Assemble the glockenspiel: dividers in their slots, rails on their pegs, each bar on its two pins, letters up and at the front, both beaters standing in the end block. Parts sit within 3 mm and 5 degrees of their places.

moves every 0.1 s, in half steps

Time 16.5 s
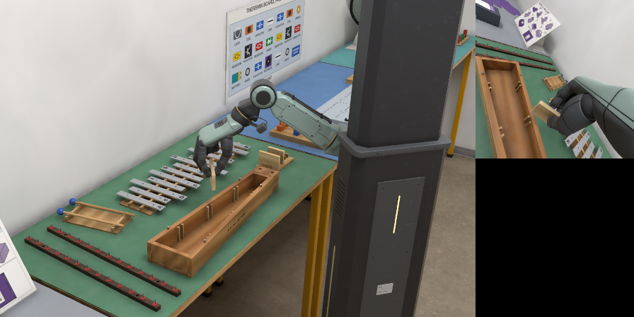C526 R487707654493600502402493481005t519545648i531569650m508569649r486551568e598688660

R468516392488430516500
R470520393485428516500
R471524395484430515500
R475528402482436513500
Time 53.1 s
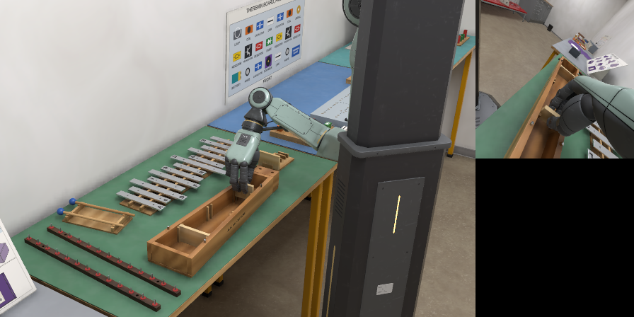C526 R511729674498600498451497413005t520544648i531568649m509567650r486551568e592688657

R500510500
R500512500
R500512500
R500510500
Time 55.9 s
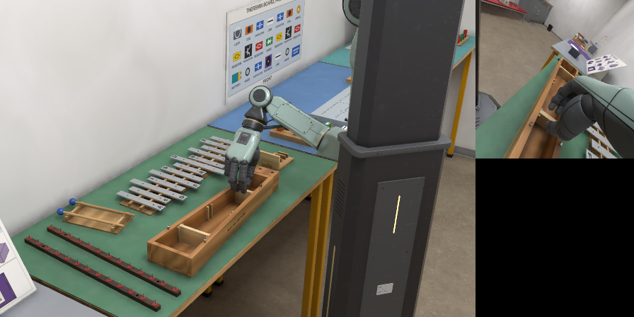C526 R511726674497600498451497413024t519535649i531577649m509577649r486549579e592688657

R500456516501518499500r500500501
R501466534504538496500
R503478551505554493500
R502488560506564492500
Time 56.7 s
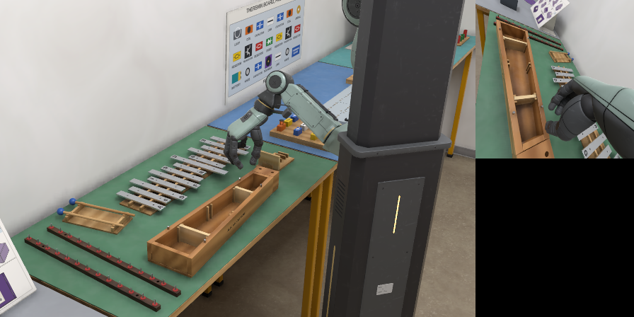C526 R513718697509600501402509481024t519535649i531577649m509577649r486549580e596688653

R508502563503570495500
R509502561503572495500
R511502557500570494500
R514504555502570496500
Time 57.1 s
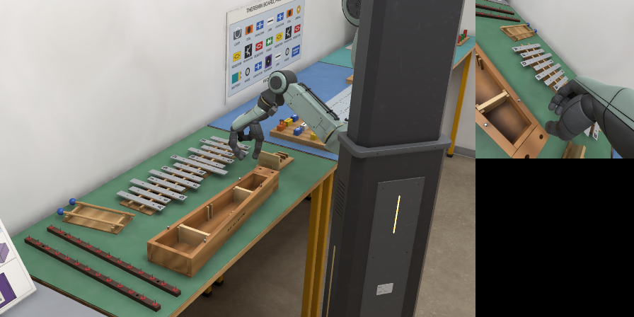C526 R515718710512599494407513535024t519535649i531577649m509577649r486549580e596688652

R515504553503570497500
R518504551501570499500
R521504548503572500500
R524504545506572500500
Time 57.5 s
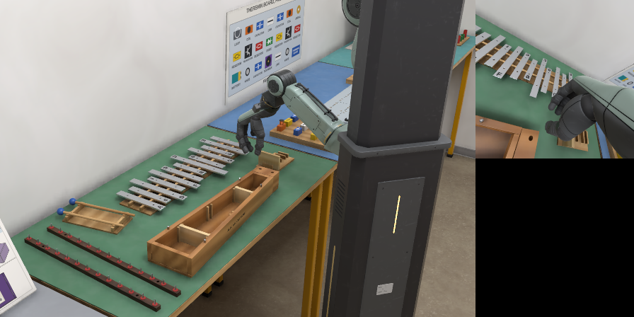C526 R519719721508599489439513578024t519535649i531577649m509577649r486549580e596688652

R527504543506570500500
R527504540508570501500
R528506537510570499500
R528506537510570499500
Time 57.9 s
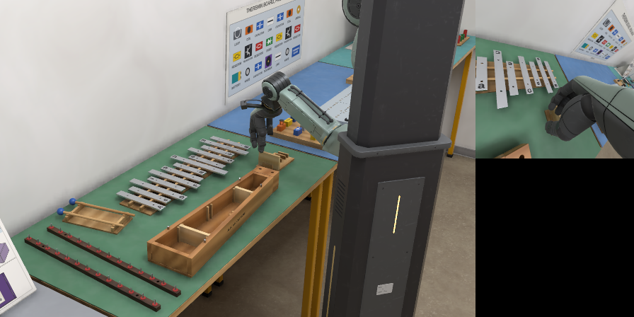C526 R525720730501600492489508599024t519535649i531577649m509577649r486549580e596688653

R531506534510570499500
R531506532510570496500
R528510529510564496500
R524512524510556496500
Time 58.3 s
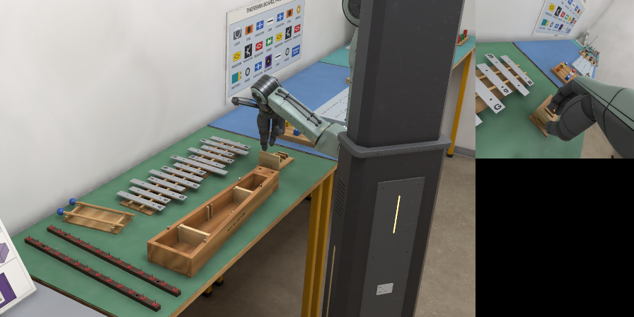C526 R532722737499600499539501592024t519535649i531577649m509577649r486549580e591688657

R520518517506542495500
R514522509503524495500
R507516505503512497500
R501506501
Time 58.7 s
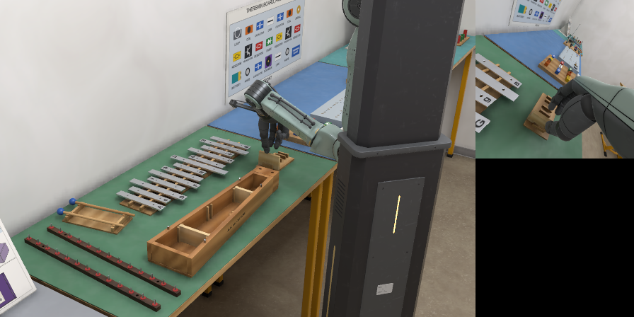C526 R534725739501600502554497584024t519535649i531577649m509577649r486549580e588688660

hold
hold
hold
R499510499
R499520499
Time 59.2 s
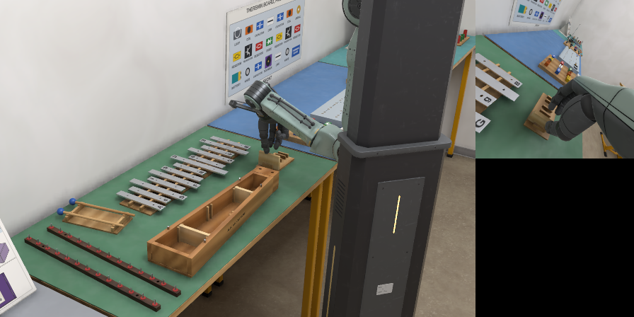C526 R534726739501600502554497584024t519535649i531577649m509577649r486549580e588688660

R500524500
R500526500
R500524500
R500520500
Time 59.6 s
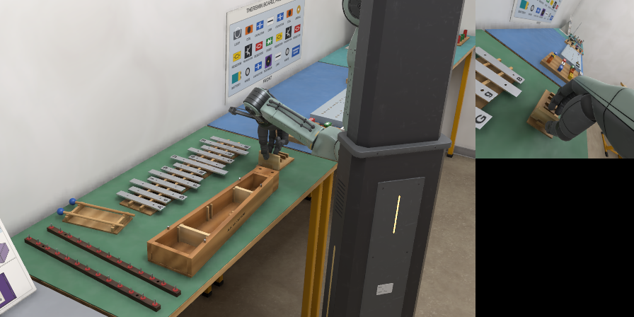C526 R534732739502600502554497584024t519535649i531577649m509577649r486549580e589688659

R500514500
R500512500
hold
R500502500
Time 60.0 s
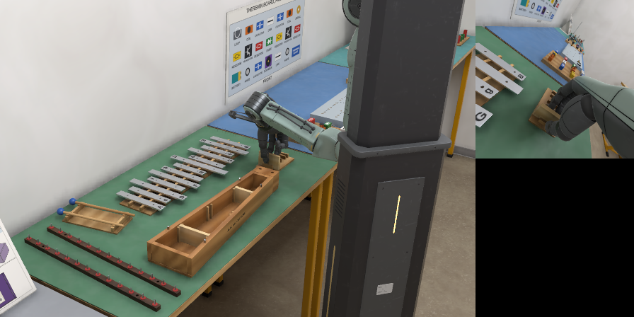C526 R534734739501600502554497584024t519535649i531577649m509577649r486549580e589688659

hold
hold
R500500500
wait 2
Rt500503500i499498500m500497500
Rt500505500i499496500m500496500
Rm500496500
Rt500504500i500496500m500496500
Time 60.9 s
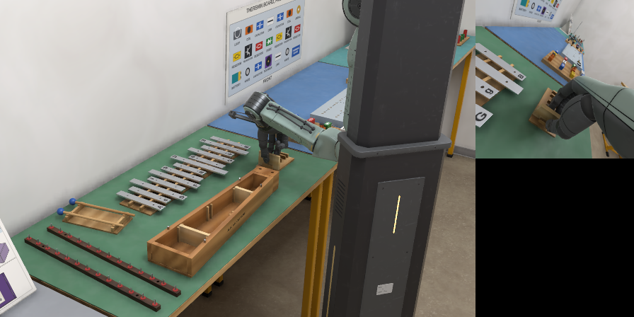C526 R534734739501600502554497584016t520539649i530574650m509574649r486549580e589688659

Rt500504500i500496500m500496500
Rt500504500m500496500
Rt500504500i500496500m500496500
Rt500504500i500496500m500495500
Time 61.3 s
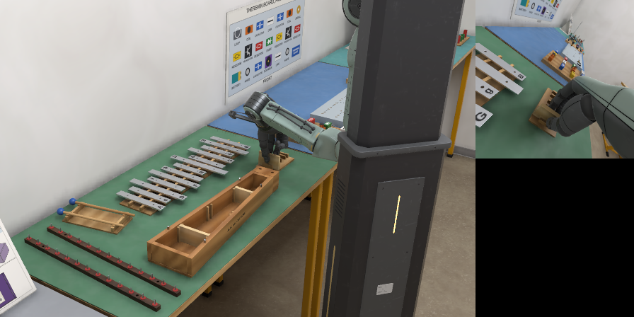C526 R534734739501600502554497584009t520542649i530570650m509570650r486549580e589688659

Rt500499500i500496500m499500500
Rt500503499i500500499m499499500
Rt501509497i499498499m499497498r500500497
Rt501515495i499497498m500494497r500500496
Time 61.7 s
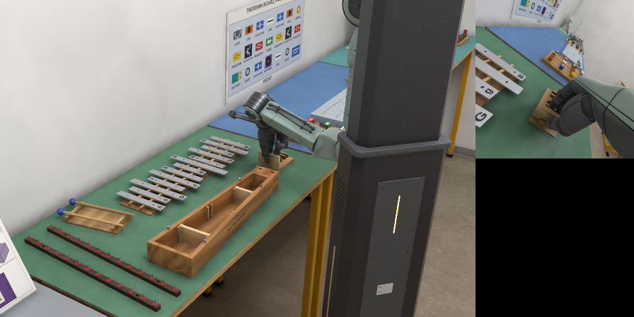C526 R534734739501600502554497584007t520543649i531569649m508569650r486549579e589688659

Rt501514495i499495498
Rt501513496i499494498m500494497r500500497
Rr500500497
Rr500500497
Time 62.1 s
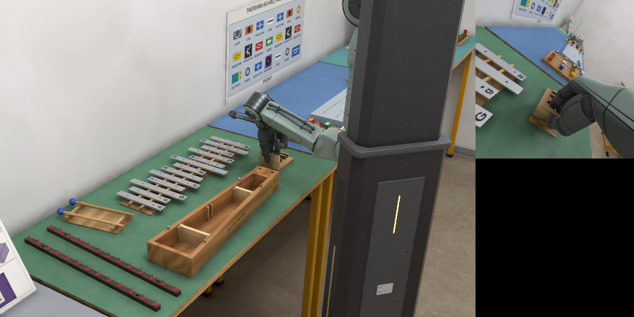C526 R534734739501600502554497584005t520545648i530569649m508568649r486549575e589688659

Rr500501497
R500490500r500501497
R500474500
R496456496497494500500r500501497
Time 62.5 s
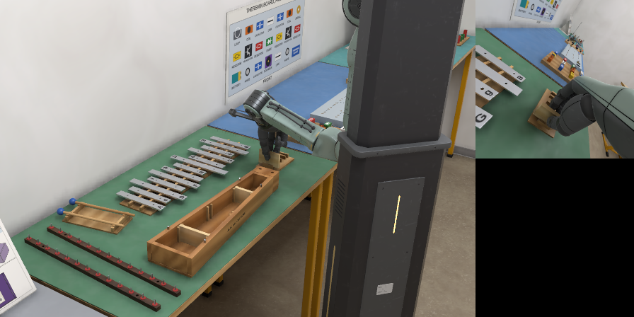C526 R534732739501600503554497584005t520545648i530569650m508568649r486550571e589688659

R489444488497486500500
R478442472497470500500
R465446454497450500500r500501498
R457450442496438501500
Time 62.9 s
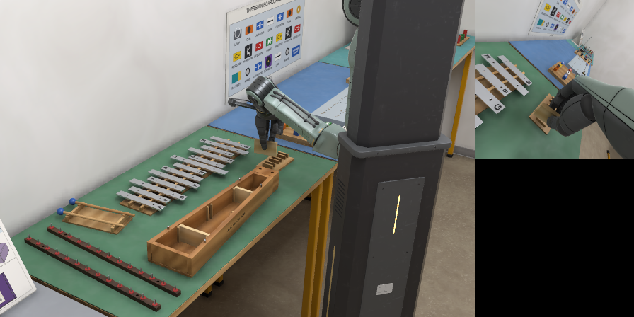C526 R529719733501600501532499595005t520545648i530569650m508568649r486551569e591688658

R453456438494434500500
R453462438494432500500
R453466438494430500500
R454468436494430500500
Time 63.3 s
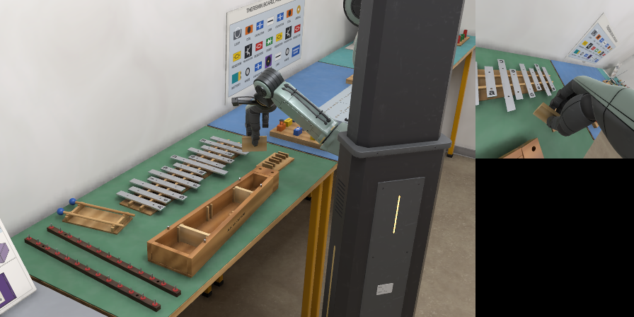C526 R519710719503600499481502598005t520545648i530569650m508568649r486551567e597688655

R456470435496432501500
R459472432497432500500
R460474431497432500500
R462476433499432501500
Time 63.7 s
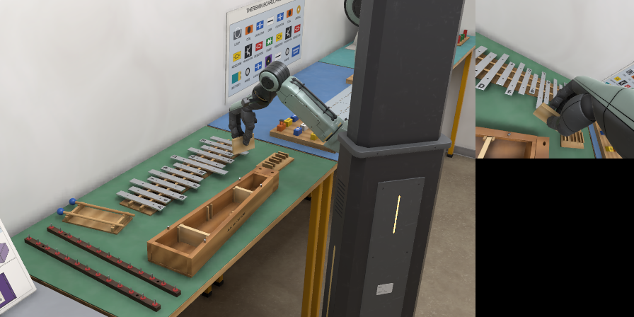C526 R510704704505600499434504575005t520545648i530569650m508568649r486551567e599688655

R466478431500432503500
R469480429500432506500
R470482427498432507500
R475484426498432507500
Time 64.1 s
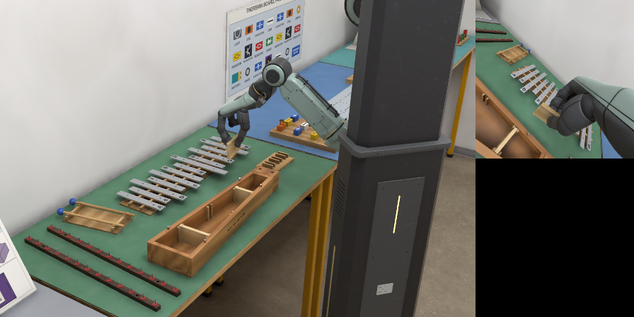C526 R502699688502600502405501532005t520545648i530569650m508568649r486551567e599688656

R479486428498432510500
R480488427496432511500
R483488427495434512500
R483488427492434512500
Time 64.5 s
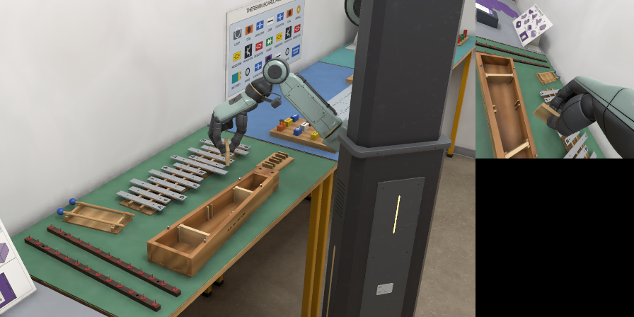C526 R498696672493600501402493481005t520545648i530569650m508568649r486551567e597688656

R485488428491432514500
R486488427488432513500
R487488428487434512500
R488492433487440509500
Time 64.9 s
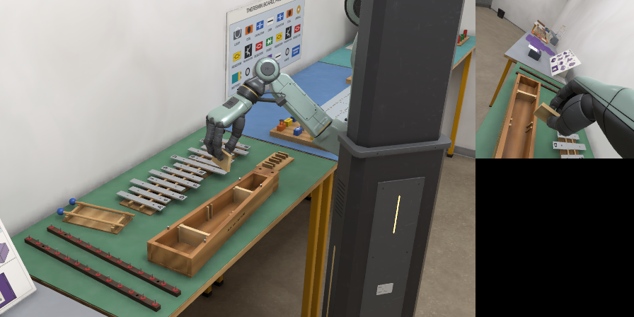C526 R495693655486598489425482436005t520545648i530569650m508568649r486551567e590688659

R491498441487448509500
R493504456490458506500
R495512473491474502500
R498514486493488501500
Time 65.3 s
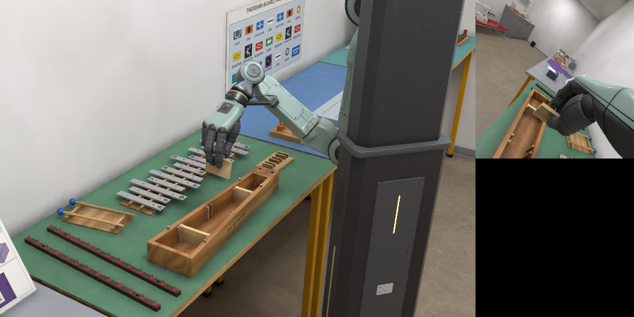C526 R493694644486597478449475418005t520545648i530569650m508568649r486551567e583688661

hold
hold
hold
hold
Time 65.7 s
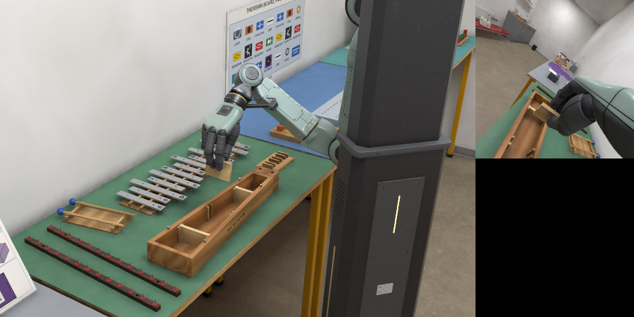C526 R493694644486596477451473417005t520545648i530569650m508568649r486551567e583688661

R500504500
R500516500500498500500e499514501
R500530500e496532501
R500542500e500542500
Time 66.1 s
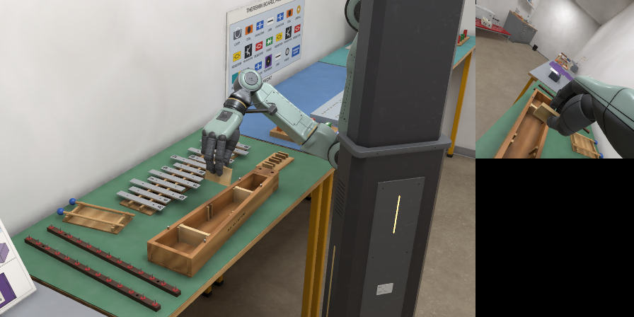C526 R493700644486596476451473417005t520545648i530569650m508568649r486551567e583692661

R500550500t500512497i499493498e506542498
R500546500e504540499
R500542500e501540499
R500540500e500540500
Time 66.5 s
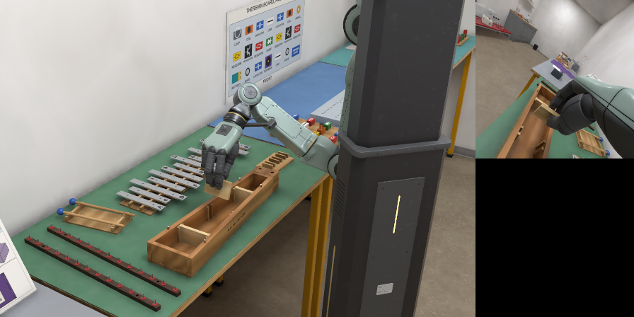C526 R493710644486596476451473417005t520544649i530569650m508569649r486551567e584701661

R500538500e500540500
R500538500e500540500
R500536500e499540501
R500526500e494540502
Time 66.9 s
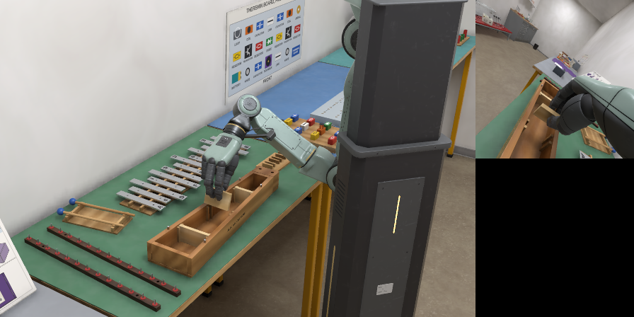C526 R493718644486596476451473417005t520544649i530569650m508569649r486551567e584710661

hold
hold
hold
hold
hold
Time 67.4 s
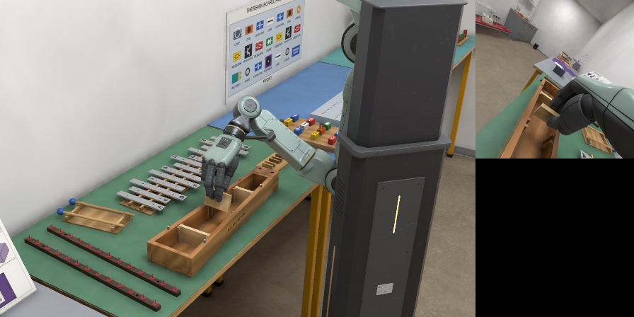C526 R493719644486596476451473417005t520544649i530569650m508569649r486551567e583712662

R500502500
R503504500503498497500
R503508500503498495500
R501510501502498496500
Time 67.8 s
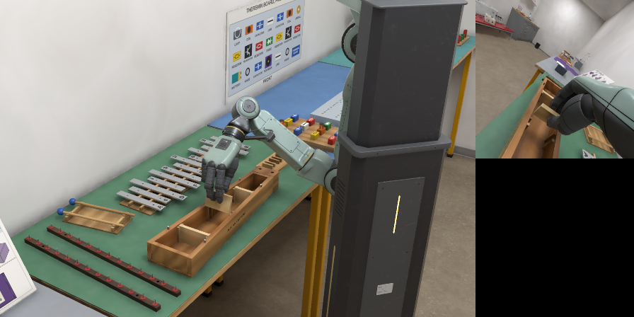C526 R494720644489597478452475416005t520544649i530569650m508569649r486551567e582712662

R501510501
R503508503
R504504507
R506500510
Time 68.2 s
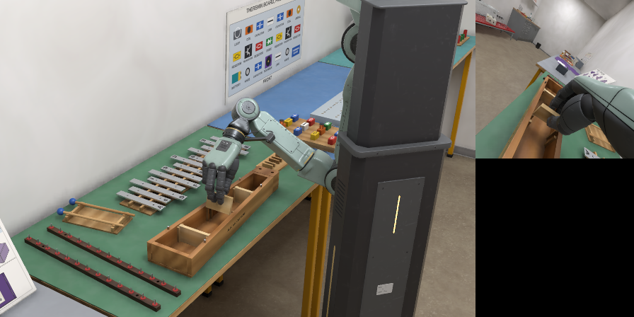C526 R494721645489597478452475416005t520544649i530569650m508569649r486551567e583712662

R506500510
R505504509
R505506509
R505504509
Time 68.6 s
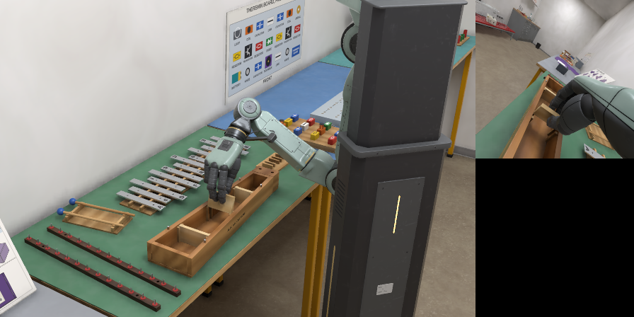C526 R496722647489597478452475416005t520544649i530569650m508568649r486551567e584712661

R505502509
R505504506503500497500
R499504499510500494500
R495504491518500490500
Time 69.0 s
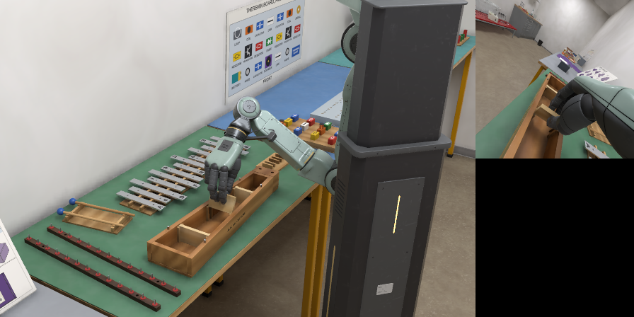C526 R496723648492598483451481415006t520544649i530569650m508568649r486551567e583712662

R494506490519500488500t501513495i499495498m499495498
R494506490516500491500
R496508493515500492500
R496508493510500494500
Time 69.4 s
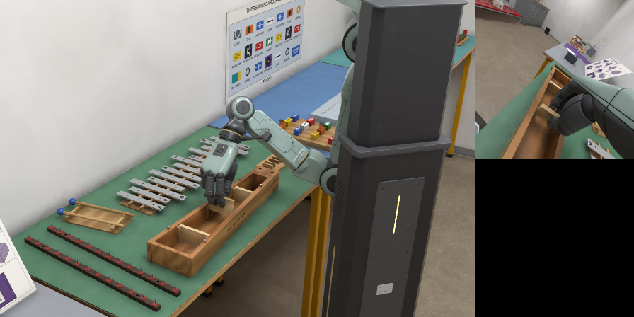C526 R495725646499600495450496413005t519544648i530569649m508569649r486551567e579712662

R496508493509500495500
R497510497507500496500
R499512499
R500512500
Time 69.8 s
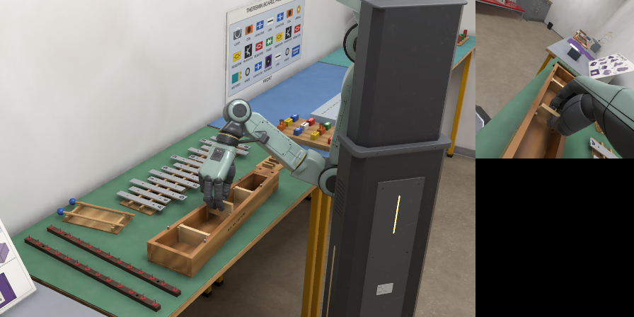C526 R495727645502600499450500413005t519545648i530569649m508569649r486551567e577712662

R501510501
R501510501
R500512500
R500512500
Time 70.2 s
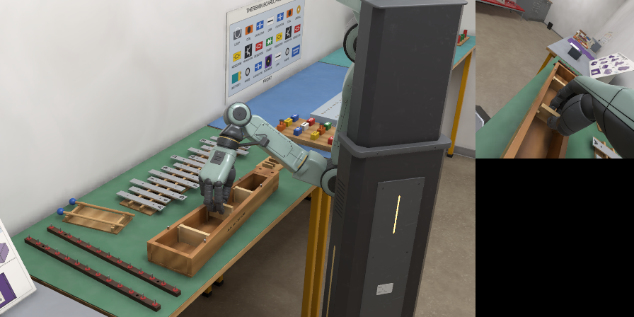C526 R495730646502600499450500413005t519545648i530569649m508569649r486551567e579712662

R500510500
R500510500
R500510500
R500510500
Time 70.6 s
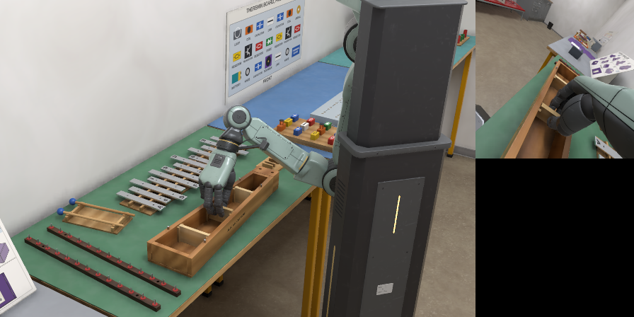C526 R495732646502600499450500413005t519545648i530569649m508569649r486551567e580712661

R500512500
R501510499
R501506499
hold
hold
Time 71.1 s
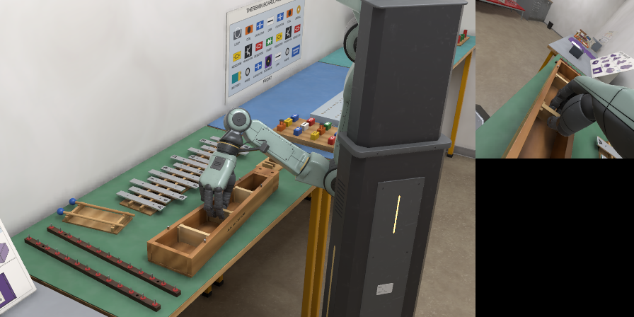C526 R495734645502600499450500413005t519545648i530569649m508569649r486551567e581712661

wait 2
R500500500t501506498i500497499m500497499
Rt500501500i500499500m500499500
Rt500499500i500501500m500501500
hold
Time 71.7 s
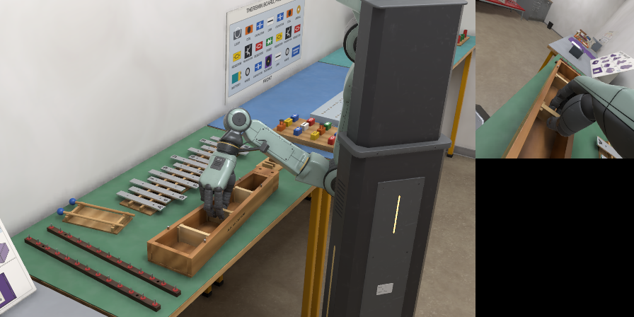C526 R495733645502600499450500413008t519543649i530570650m508570650r486551567e581712661

Rt500500499i500502500m500502500
Rt500499500
Rt500495500i500505500m500505500r500500501
R500490500t500492500i500506500m500506500r500498506
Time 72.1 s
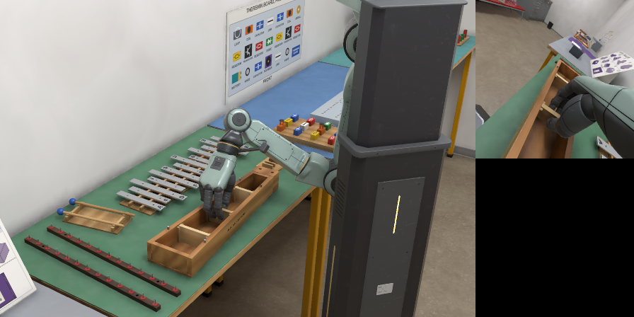C526 R495733645502600499450500413014t519540648i530573650m508573650r486551568e581712661

R500474500t500494500r500499506
R500462500r500499506
R500454500r500499506
R500458500r500499506
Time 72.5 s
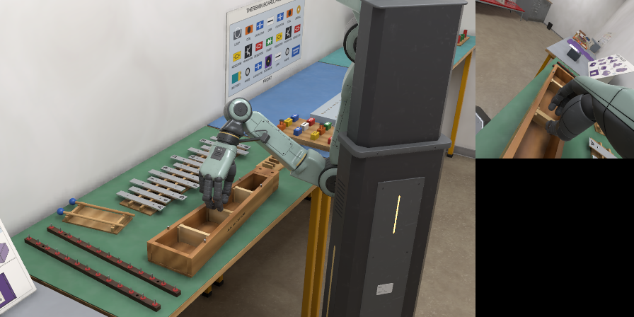C526 R495725645501600499450500413023t519535648i530577650m508577650r486549576e578712662

R500470500r500499504
R500484500
R500494500
Rr500500501
hold
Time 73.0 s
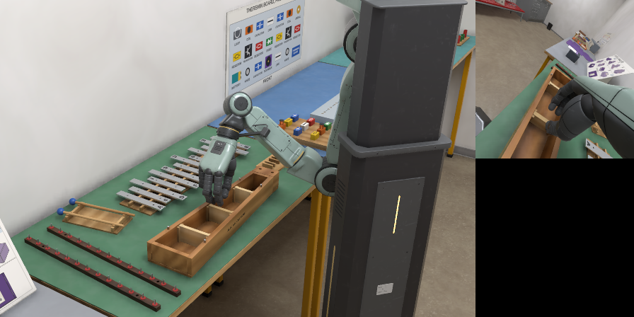C526 R495722645502600499450500413023t519535648i530577650m508577650r486549579e575712662

hold
Ri500501500
Rt500494502i500509503m500495496
Rt500479503i497525504m499481481
Rt500463501i495537501m499476461
Rt501463498i492537496m500485453
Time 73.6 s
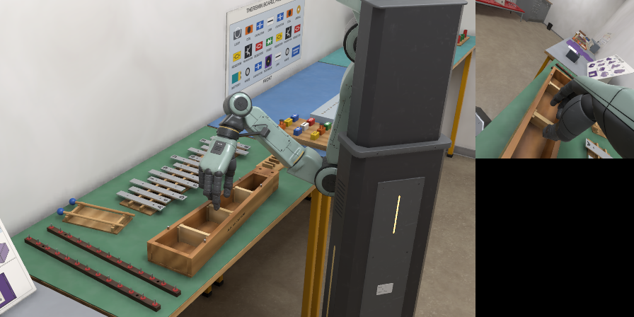C526 R495722645502600499450500413044t519516651i528601654m507558630r486549580e575712662

Rt500471496i493524495m501493464
Rt500484497i494512496
Rm501498492
Rm500500494
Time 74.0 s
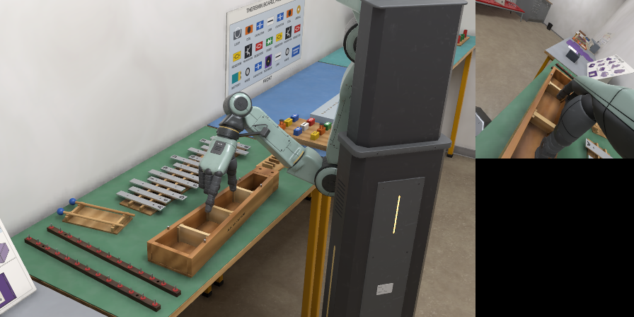C526 R495722645502600499450500413082t519487647i520625648m508551594r486549580e575712662

Rm500501496
hold
hold
R490496495t501506501i500492502
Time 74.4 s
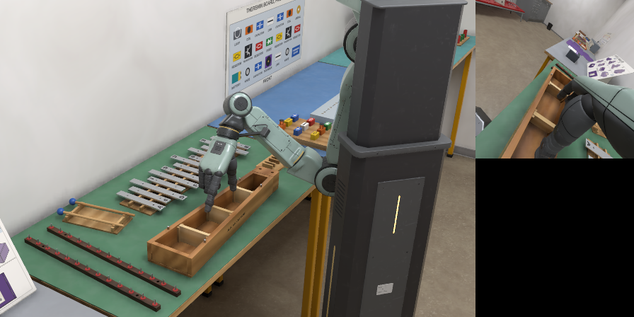C526 R494722645502600499450500413083t519487647i520625648m508552590r486549580e575712662

R478492490t501510501i500488502
R464490481500502500500t500512501i500486502
R453490475t500511500i500488500
R448492471499502501500t500511500i500489500
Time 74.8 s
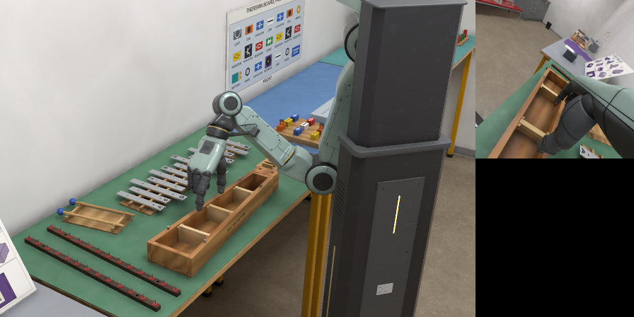C526 R486720641502600499449500414060t520501649i520608650m508552590r486549580e568711662

R444492470499502501500t500511500i500489500
R444494470t500511500i500490500
R445496471500504503500t500511500i500489500
R444498470t500511500i500489500
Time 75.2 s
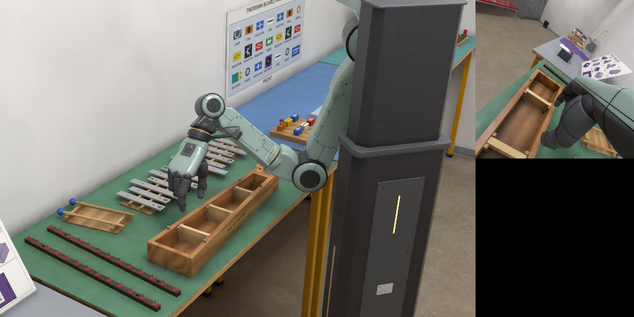C526 R473719634502600499448500415040t520514649i520595650m508552590r486549580e557708661

R445500468t500511500i500489500
R445502468501504501500t500510500i500489500
R445504468t500509500i501489500
R445506468t500509500i500495500
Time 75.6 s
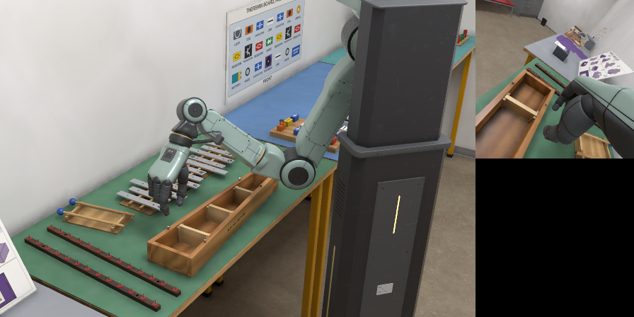C526 R461719626502600500446501416022t520526649i521582650m508552590r486549580e548705659

R447508467499504501500t500509500i500495500
R447508467t500500499i500496499
R447510467500502503500t500504499i501490498m500500498r500500498
R447512467500502503500t500501500i500498500m500501500r500499500
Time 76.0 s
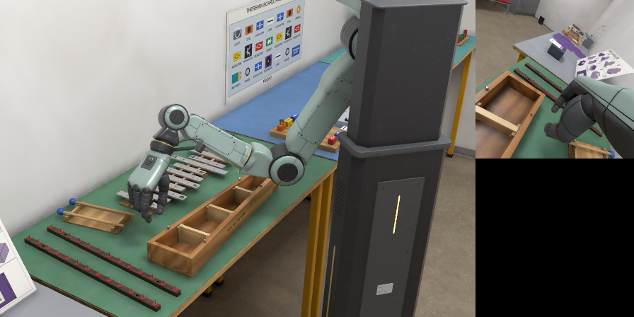C526 R449722619502600500445501417013t520531648i521575649m508552589r486549579e539700656

R450514467500504503500m500500501
R448514469t500502501m500500501r500500501
R448516469500502503500t500503499i500497499
R448516469500502503500t500508498i501491498m500500496r500501497
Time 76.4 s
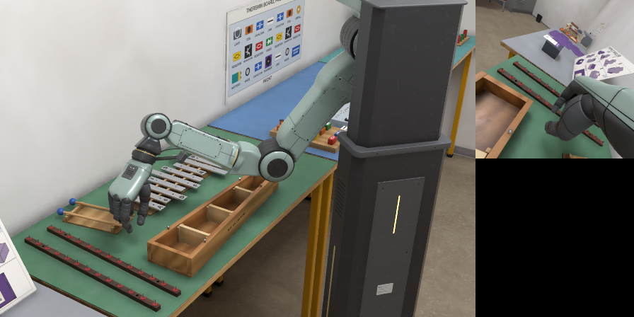C526 R437725611502600500443501418010t520535648i521575650m508552590r486548580e531695652

R448518466500504503500t500501500i500501500m500500499r501500500
R450518467m500500501r500500501
R452520470500502503500
R459524475
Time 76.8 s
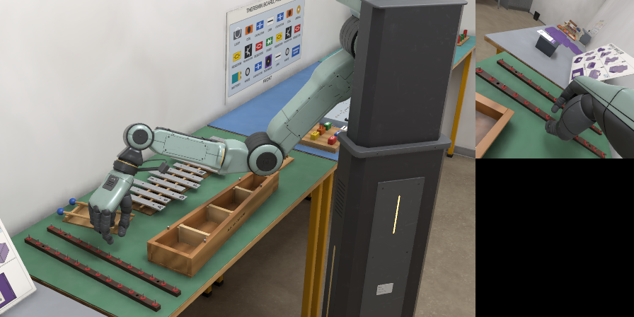C526 R426729604501600500442501419011t520535649i521577650m508553590r486549580e523689648

R469526480498502504500
R482522489
R495516497
R499508501
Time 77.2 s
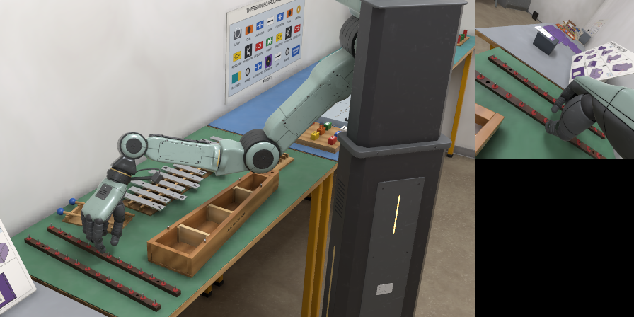C526 R423734602500600500441500419011t520535649i521577650m508553590r486549580e520686646

hold
R500502500500500500500
R500500500
hold
hold
